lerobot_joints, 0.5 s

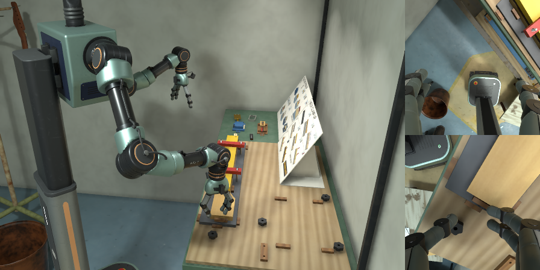R joints -19 42 99 40 -78 17, 327 -439 86, 0 0 -100, 98 -19 0, 43, tips 0 -31 146, 12 29 146, -12 29 146. L joints 39 -8 75 -6 -114 92, 592 183 278, 0 0 -100, 0 -100 0, 126, tips 0 75 145, 12 -74 147, -12 -74 147. Torso joints 890. Base. Camera -393 -1340 936, 53 73 -42, 81 -59 0
{"right_j1.pos": -18.5, "right_j2.pos": 42.0, "right_j3.pos": 98.7, "right_j4.pos": 40.2, "right_j5.pos": -78.1, "right_j6.pos": 16.6, "right_grip.pos": 34, "right_thumb_x.pos": 0.0, "right_thumb_y.pos": -31.0, "right_thumb_z.pos": 145.7, "right_index_x.pos": 11.5, "right_index_y.pos": 28.9, "right_index_z.pos": 146.1, "right_middle_x.pos": -11.5, "right_middle_y.pos": 29.4, "right_middle_z.pos": 146.5, "left_j1.pos": 38.5, "left_j2.pos": -7.6, "left_j3.pos": 75.0, "left_j4.pos": -6.5, "left_j5.pos": -113.6, "left_j6.pos": 92.0, "left_grip.pos": 100, "left_thumb_x.pos": 0.0, "left_thumb_y.pos": 75.1, "left_thumb_z.pos": 145.5, "left_index_x.pos": 11.5, "left_index_y.pos": -74.1, "left_index_z.pos": 146.5, "left_middle_x.pos": -11.5, "left_middle_y.pos": -74.1, "left_middle_z.pos": 146.5, "t1.pos": 890.4, "forward.pos": 0.0, "left.pos": 0.0, "turn_left.pos": 0.0}

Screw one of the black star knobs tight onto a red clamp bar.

{"right_j1.pos": -29.3, "right_j2.pos": 51.5, "right_j3.pos": 96.6, "right_j4.pos": 49.1, "right_j5.pos": -65.0, "right_j6.pos": -4.2, "right_grip.pos": 34, "right_thumb_x.pos": 0.0, "right_thumb_y.pos": -30.6, "right_thumb_z.pos": 145.6, "right_index_x.pos": 11.5, "right_index_y.pos": 28.7, "right_index_z.pos": 146.1, "right_middle_x.pos": -11.5, "right_middle_y.pos": 29.2, "right_middle_z.pos": 147.2, "left_j1.pos": 38.5, "left_j2.pos": -7.5, "left_j3.pos": 75.0, "left_j4.pos": -6.5, "left_j5.pos": -113.6, "left_j6.pos": 92.0, "left_grip.pos": 100, "left_thumb_x.pos": 0.0, "left_thumb_y.pos": 75.2, "left_thumb_z.pos": 145.4, "left_index_x.pos": 11.5, "left_index_y.pos": -74.1, "left_index_z.pos": 146.5, "left_middle_x.pos": -11.5, "left_middle_y.pos": -74.1, "left_middle_z.pos": 146.5, "t1.pos": 890.4, "forward.pos": 0.1, "left.pos": 0.0, "turn_left.pos": 0.0}
